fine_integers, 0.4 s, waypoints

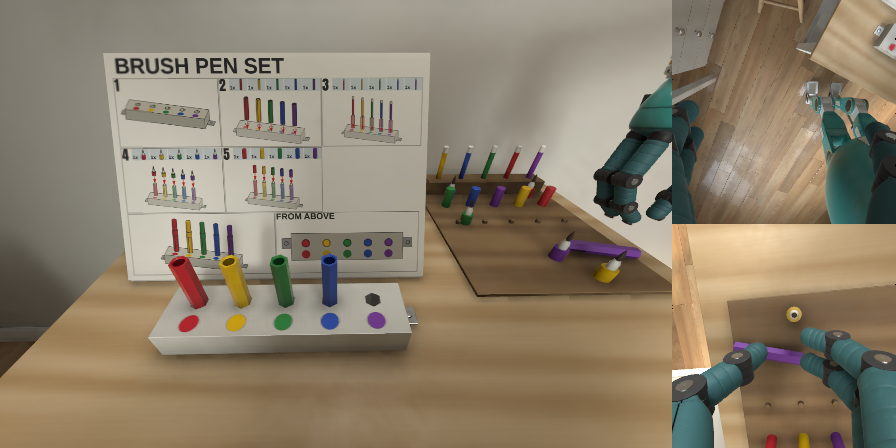R 269 -499 107, -22 6 -97, 42 91 -4, 26, tips 0 -22 146, 12 21 147, -12 21 147. L 314 358 418, 0 -1 -100, 1 -100 1, 126, tips 0 75 145, 12 -74 147, -12 -74 147. Base. Head -24 37. Camera 188 -36 277, 73 -33 -60, -41 -91 0
26942,-49854,10665,-6375,-28391,-192,2555,0,-2195,14574,1151,2081,14676,-1152,2058,14706,31361,35764,41826,31356,80,21,12610,0,7513,14545,1152,-7407,14654,-1151,-7407,14654,0,0,0,-4195,6396

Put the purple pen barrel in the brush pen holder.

26653,-52288,10717,2183,-30118,894,2612,0,-2202,14572,1152,2012,14679,-1151,2051,14711,31361,35747,41817,31356,81,19,12610,0,7513,14545,1152,-7407,14654,-1151,-7407,14654,-12,-16,-1,-4193,6395
